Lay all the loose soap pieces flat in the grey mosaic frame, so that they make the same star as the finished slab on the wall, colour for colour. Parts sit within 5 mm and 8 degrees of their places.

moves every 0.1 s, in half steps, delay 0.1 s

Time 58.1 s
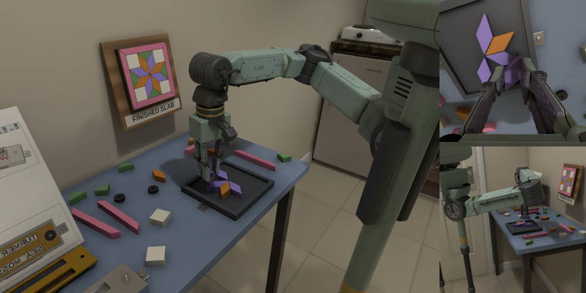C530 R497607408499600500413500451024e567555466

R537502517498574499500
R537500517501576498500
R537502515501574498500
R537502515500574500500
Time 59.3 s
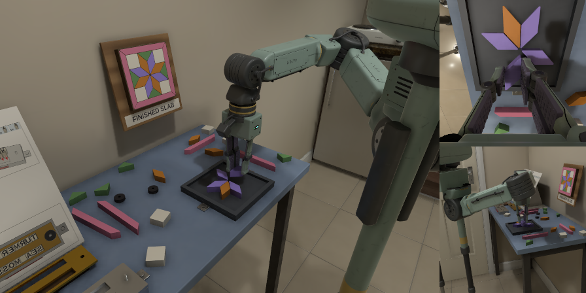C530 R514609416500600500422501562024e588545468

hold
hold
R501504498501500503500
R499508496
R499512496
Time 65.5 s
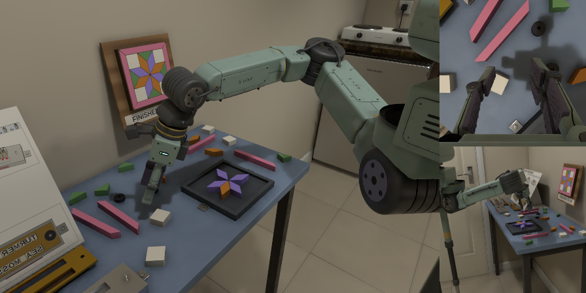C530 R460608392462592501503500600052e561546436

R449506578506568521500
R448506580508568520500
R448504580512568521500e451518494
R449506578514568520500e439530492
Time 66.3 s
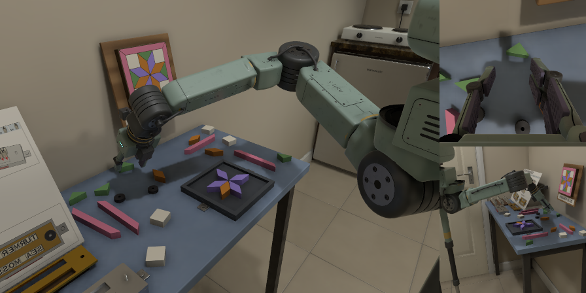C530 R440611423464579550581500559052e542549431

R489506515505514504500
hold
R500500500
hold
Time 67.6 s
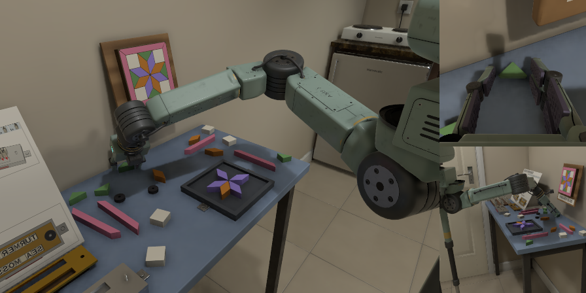C530 R436618430467577555586500552052e538554430

hold
hold
hold
R500500500500500500488
hold
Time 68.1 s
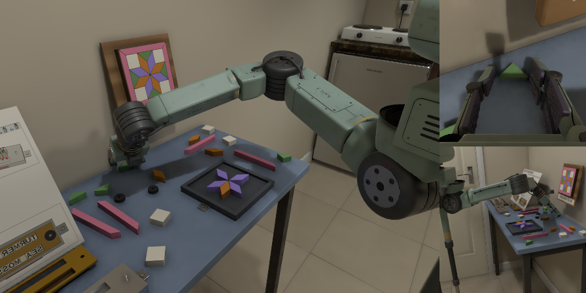C530 R435618430467577555586500552052e538554430

hold
hold
hold
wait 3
R500500487
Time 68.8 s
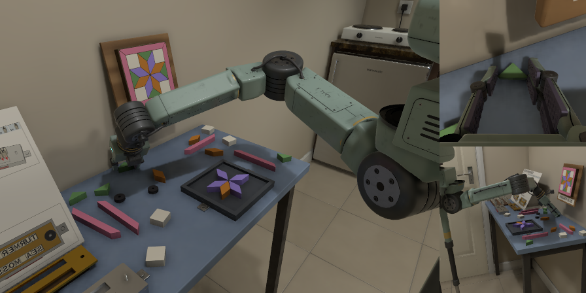C530 R435618430467577555586500552044e538554430

R498498474
R495498458
R491498451
R492500449
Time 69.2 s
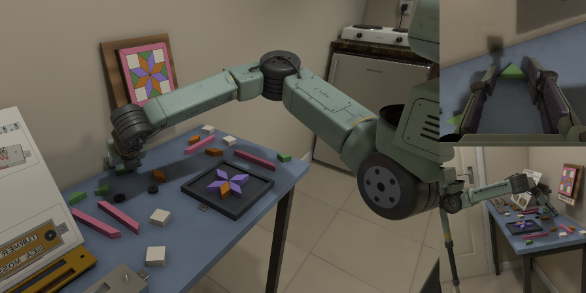C530 R434618422467577555586500552044e534554428

R493500453
R494502462
R496502475
R497502489
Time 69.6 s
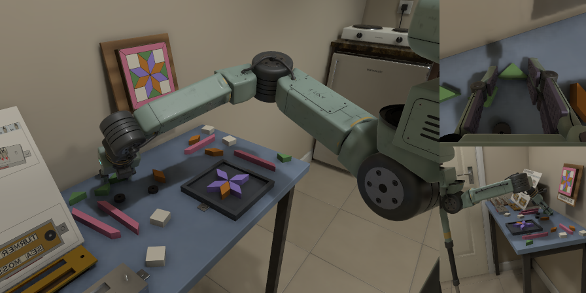C530 R433618415467577555586500552044e530554426

hold
hold
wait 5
R502500501500500500510
R502500501500500500508
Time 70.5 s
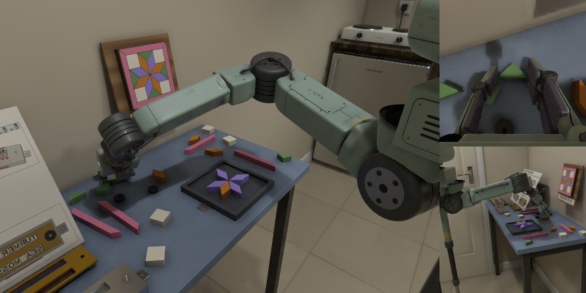C530 R433618415467577555586500552044e530554426

hold
hold
R501496498
R504490493
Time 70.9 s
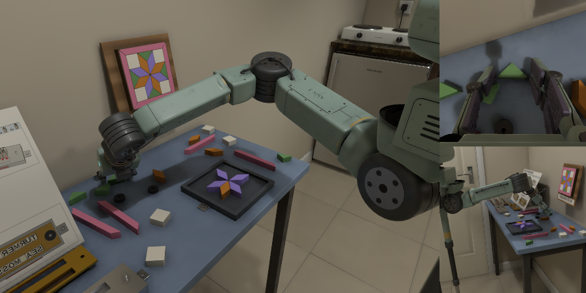C530 R433618415467577555586500552052e530554426

R509480486
R510474482
R510478484
R505488491
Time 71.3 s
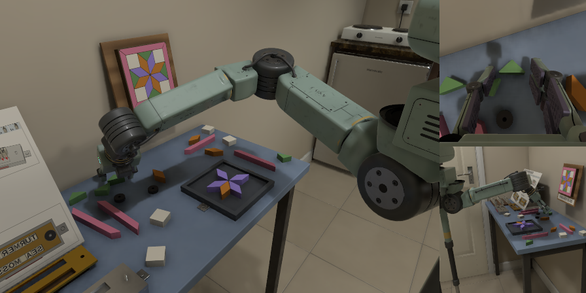C530 R435614412467577555586500552052e531551426

hold
hold
hold
R500492500500500500480
R500484500498498499500
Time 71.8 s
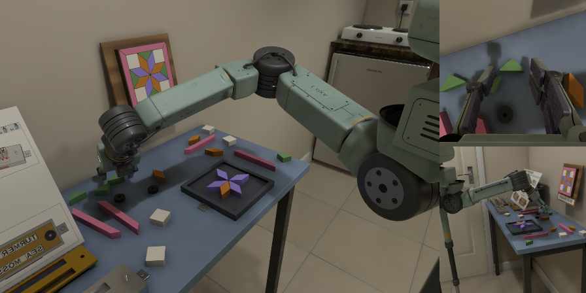C530 R435613411467577555586500552052e531551425

R497486501495486496500
R497496501490470492500
R495502503484454486500
R494504504481442481500
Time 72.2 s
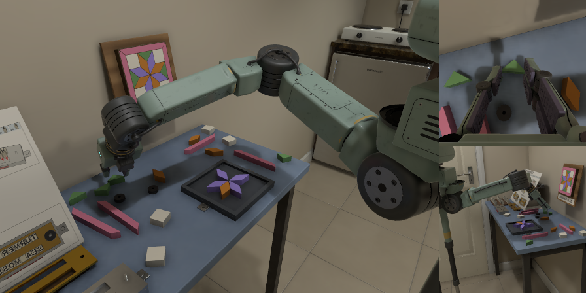C530 R435611411462582543575499567032e537551429

R494502506480434478500
R494502504483432475500
R494502504486432474500
R496502505490432473500
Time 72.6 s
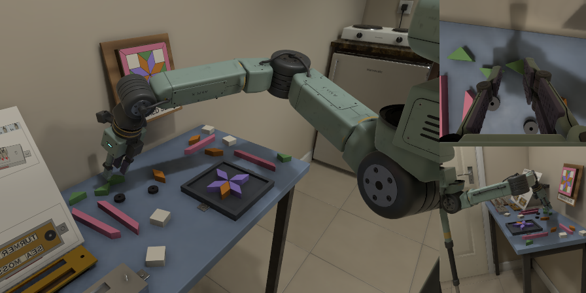C530 R434611412463591518542499591032e541555432

R497502508492434472500
R496502505497434472500
R496504505501434471500
R496502507506434470500
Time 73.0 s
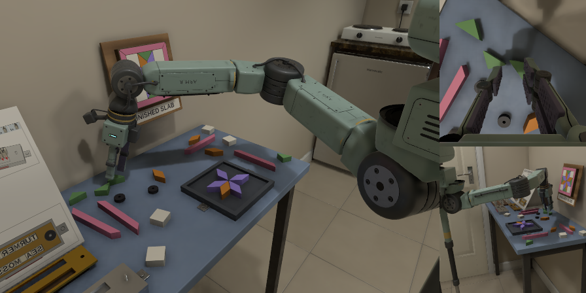C530 R433612414480598498490500600032e534558429

R496500511507436473500
R496502511508444475500
R495502515508458484500
R494502513508474490500
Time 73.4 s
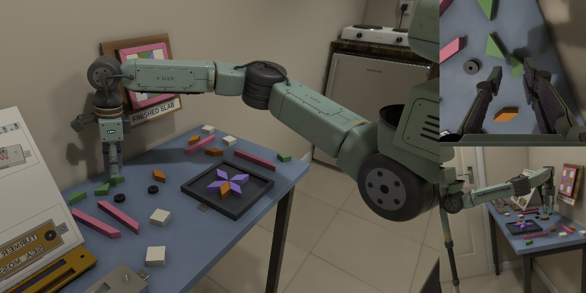C530 R432612416497600498455501589032e523558422

R496500511
R499500504503496499500
hold
R500500500
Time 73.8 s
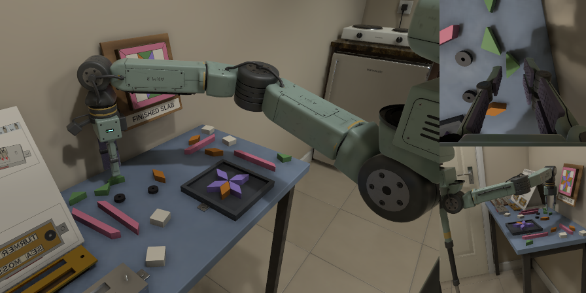C530 R432612417500600500448500586032e522558421

R500502500
R500512500
R501524498500502500500
R500528500
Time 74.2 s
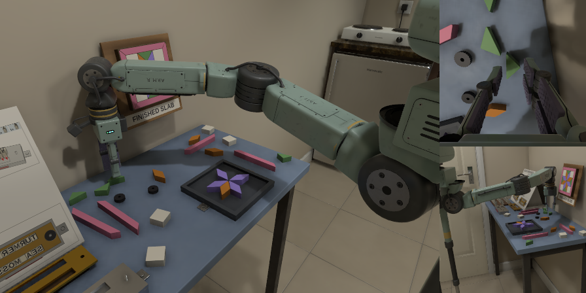C530 R432616417500600500449500586032e522559421

R500524500
R500514500
hold
hold
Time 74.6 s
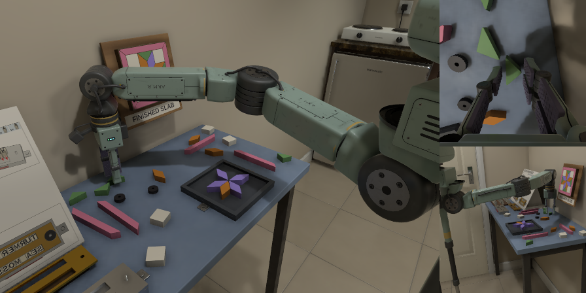C530 R432618417500600500449500586032e522561422

hold
R500500500500500500481
hold
hold
hold
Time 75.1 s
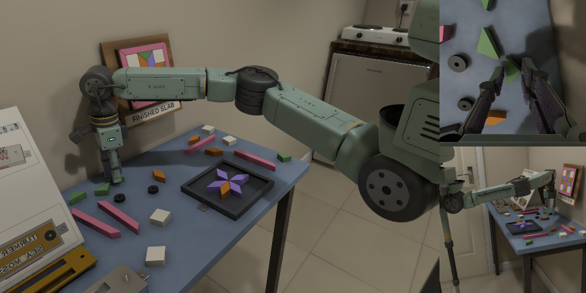C530 R432618417500600500449500586020e522561422

hold
hold
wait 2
R500480500
R503460499
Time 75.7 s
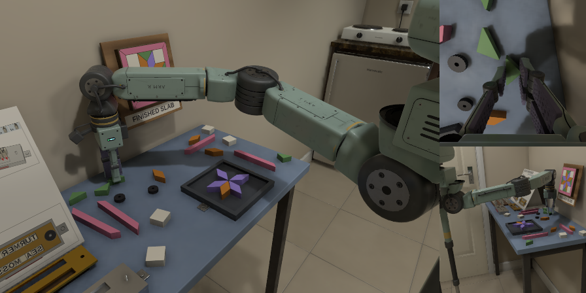C530 R432617417500600500449500586019e522560422

R519452494500504500500
R542460487500512500500
R576474481500528500500
R601484475498546499500
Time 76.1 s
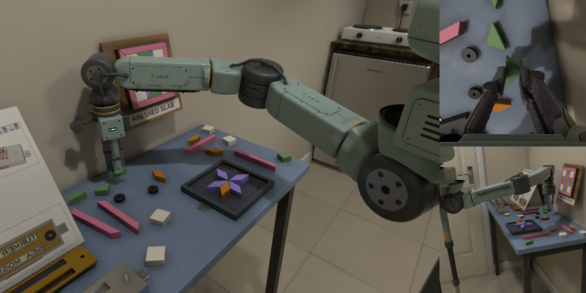C530 R437609415499600501454499589019e530555426

R617492472498558499500
R619498472497564497500
R618502474497564497500
R616504474497564497500
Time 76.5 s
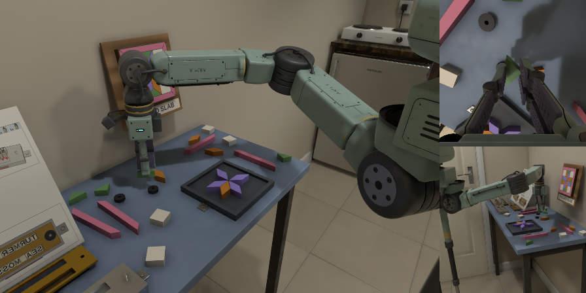C530 R461608410499600501493499600019e551550434

R616504474499564497500
R616504474499566497500
R609504476498562499500e597484507
R599504476498556499500
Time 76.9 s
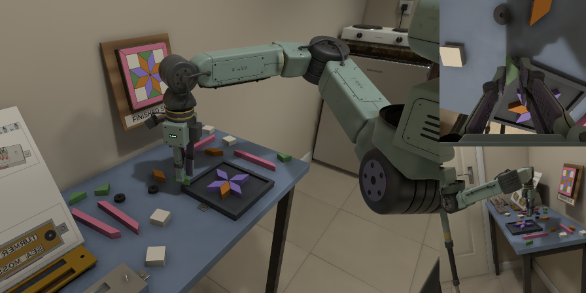C530 R484609405500600501538499593019e571545437

R578504482498544499500
R553502488499530497500
R527500494499516497500
hold
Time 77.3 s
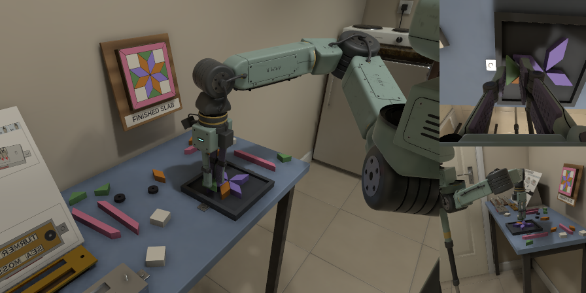C530 R499609401500600500562500579019e582542436

hold
hold
R500502500
R500506500
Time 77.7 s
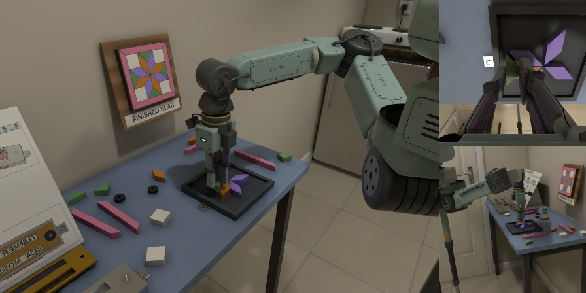C530 R499609401501600500562500578019e582542436

R500508500
R500510500
R500512500
R500512500
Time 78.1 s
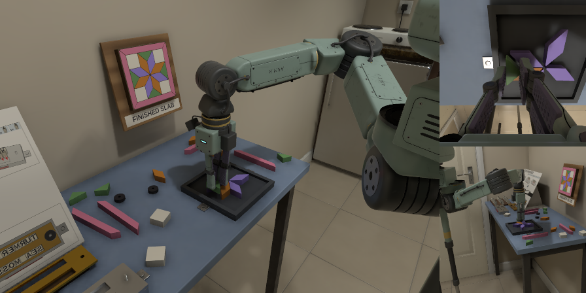C530 R499611401500600500562500578019e582543436

R500512500
R501510503
R503508505
R504506506
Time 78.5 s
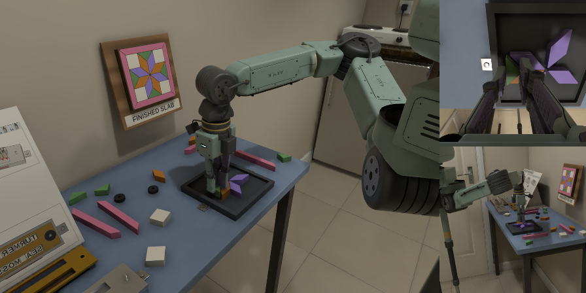C530 R499613402500600500562500578019e582544437

hold
hold
hold
R500500500500500500510
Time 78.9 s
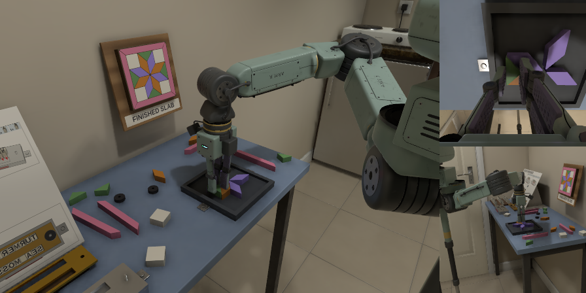C530 R500614402500600500562500578019e583544437

R500500500500500500508
hold
hold
hold
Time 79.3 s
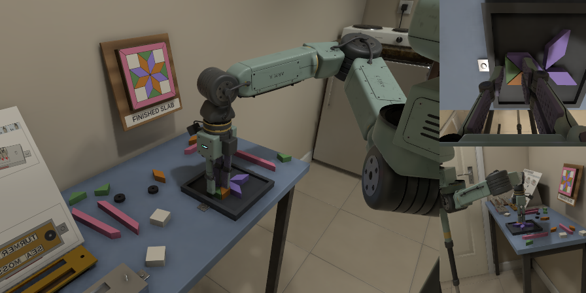C530 R500614402500600500562500578027e583544437

hold
R500490500499500502509
R496482501499502502500
R477482511500508500500
R453490522500518500500
R427496536500528500500
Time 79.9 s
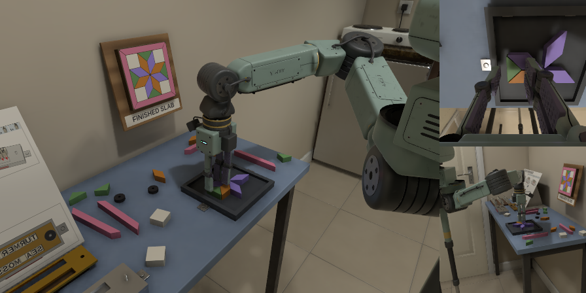C530 R495611404500600500567500574036e580543436

R407496545500534500500
R395498549500538500500
R395502549500540500500
R402504547502538501500
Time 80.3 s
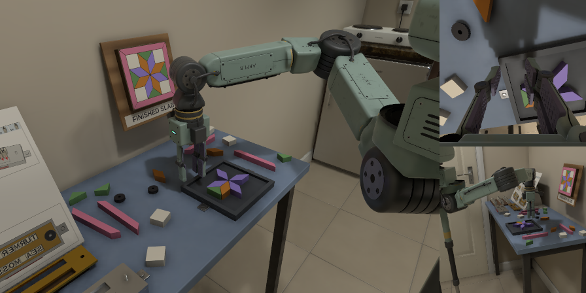C530 R475611414501600499584500555036e563543435

R414506543502534501500
R432508532501526503500
R454510523501518503500
R477508511
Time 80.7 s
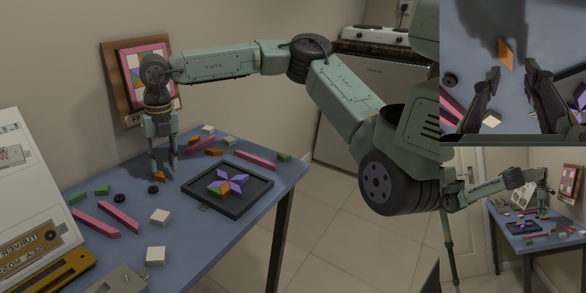C530 R462612420501600499592500539036e550545433

hold
hold
hold
R502510501
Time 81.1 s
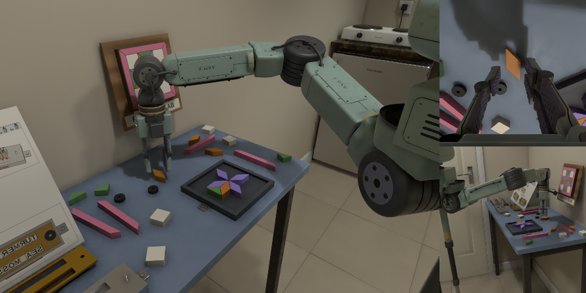C530 R460613421500600500593500537036e550546433

R501522503
R501528503500498500500
R502524501
R501514498
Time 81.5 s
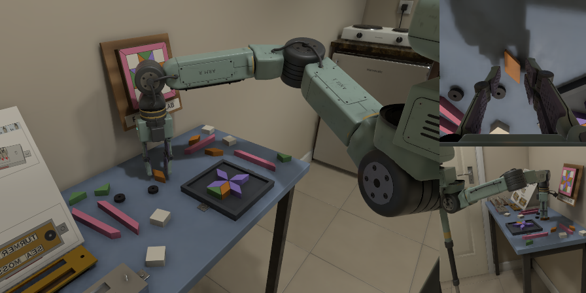C530 R460617422500600500593500538036e550548433

R500506500
hold
hold
R500500500500500500481
hold
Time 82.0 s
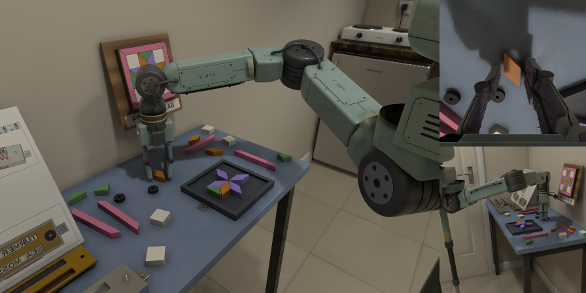C530 R460618421500600500593500538035e550548434

hold
hold
hold
hold
